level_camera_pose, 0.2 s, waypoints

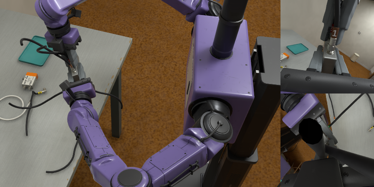R -188 896 847, 18 98 -11, -94 21 29, 11. L -179 940 855, -20 0 98, 94 -27 20, 24. Camera 2049, 3 78 63, 100 -4 0
R453724462518598489406521529011 L455735464480500598594473520024

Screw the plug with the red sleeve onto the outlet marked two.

R453724462519598489406521529000 L455735464480500598594474520000
